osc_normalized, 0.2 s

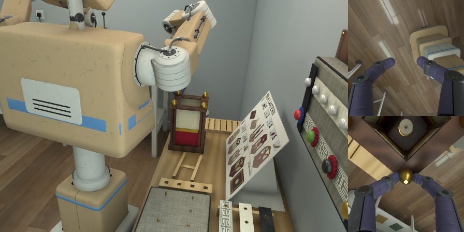R 473 -135 225, 0 0 -100, -82 57 0, 18, tips 0 -18 146, 0 17 147. L 360 249 284, 0 1 -100, -19 -98 -1, 37, tips 0 27 146, 0 -26 146. Base. Camera -631 -545 668, 84 33 -43, 38 -93 3

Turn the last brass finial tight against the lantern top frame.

[0.001, -0.002, 0.000, -0.001, 0.000, -0.665, 0.95, 0.000, 0.000, 0.000, 0.000, 0.000, 0.000, 0.000, 0.000, 0.000, 0.000, 0.000, 0.000, 0.41, 0.000, 0.000, 0.000, 0.000, 0.000, 0.000, 0.000, 0.000, 0.000]
